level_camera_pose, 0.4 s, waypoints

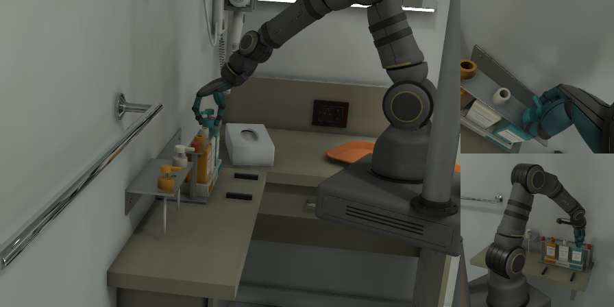R -30 429 1604, 1 100 0, -96 1 29, 25, tips 13 20 104, 17 57 105, 3 57 106. Base. Camera 571, 2 30 95, 100 -5 0
R493607651501600500404501529025t500500500i500500500m500500500 B500500500

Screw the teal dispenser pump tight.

R492607651501600500440501580010t502515496i499490497m500492498
